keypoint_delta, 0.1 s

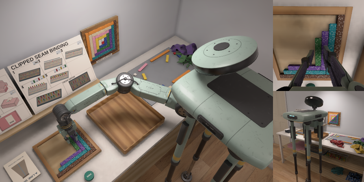R -348 1145 664, 0 100 0, 73 0 68, 29. Base. Camera 1203, 2 74 67, 100 -2 0

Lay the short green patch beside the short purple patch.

R517476516503500504497500497 B500500500
